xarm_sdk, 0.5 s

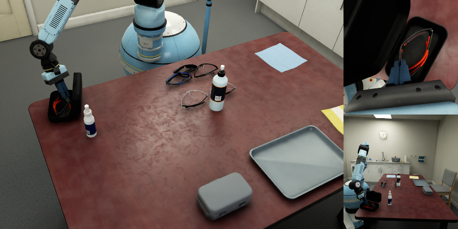R 811 -159 791, 15 38 -91, 89 -45 -5, 5. Camera 1795 604 1819, -69 -19 -70, -30 95 3
arm.set_servo_cartesian([810.8, -159.4, 791.4, -177.2, -24.1, 61.9])
arm.set_gripper_position(44)

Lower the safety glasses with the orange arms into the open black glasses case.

arm.set_servo_cartesian([810.5, -159.2, 790.9, -177.1, -24.0, 61.9])
arm.set_gripper_position(179)
